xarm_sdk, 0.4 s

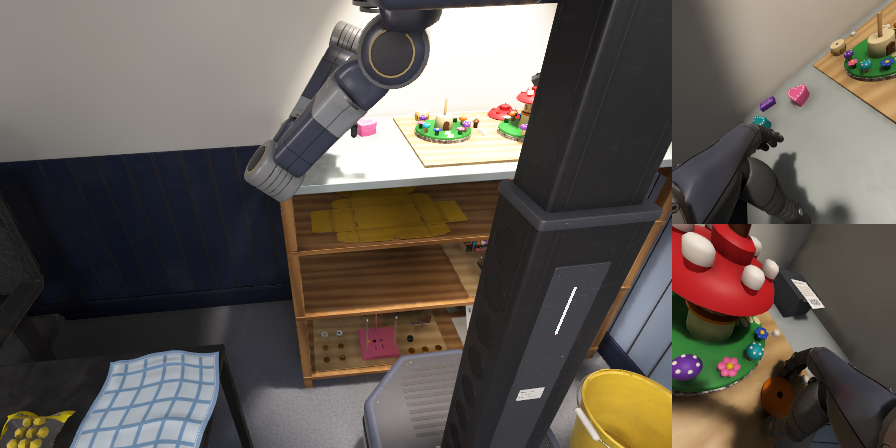R 390 -374 885, 0 0 -100, 47 -88 0, 59, tips 15 10 124, 23 84 126, 6 85 125, -10 41 66, -22 39 59. L 407 233 975, 0 0 -100, -100 0 0, 96, tips 15 12 123, 21 -106 124, 4 -106 125, -13 -107 122, -28 -104 102. Base. Camera -532 367 1303, 83 -8 -55, -11 -99 -3
right.set_servo_cartesian([389.7, -374.4, 884.8, -180.0, 0.1, 28.1])
right.set_gripper_position(526)
right.move_thumb(15.2, 9.7, 124.5)
right.move_index(23.3, 83.7, 125.6)
right.move_middle(6.0, 84.6, 125.3)
right.move_ring(-9.8, 40.6, 66.3)
right.move_little(-21.8, 39.0, 59.2)
left.set_servo_cartesian([406.8, 233.3, 974.7, 179.9, -0.1, -90.0])
left.set_gripper_position(850)
left.move_thumb(15.0, 12.0, 123.1)
left.move_index(21.1, -105.7, 124.2)
left.move_middle(4.0, -106.2, 125.3)
left.move_ring(-12.6, -106.9, 121.5)
left.move_little(-28.2, -104.4, 102.2)
base.move(0.0, 0.0, 0.0)

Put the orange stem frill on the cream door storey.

right.set_servo_cartesian([389.3, -374.7, 885.5, -180.0, 0.1, 28.1])
right.set_gripper_position(444)
right.move_thumb(15.3, 13.3, 124.5)
right.move_index(23.9, 79.4, 125.6)
right.move_middle(6.0, 77.9, 125.4)
right.move_ring(-9.8, 40.7, 66.4)
right.move_little(-21.6, 39.0, 59.3)
left.set_servo_cartesian([406.8, 233.2, 974.9, 179.9, 0.0, -90.0])
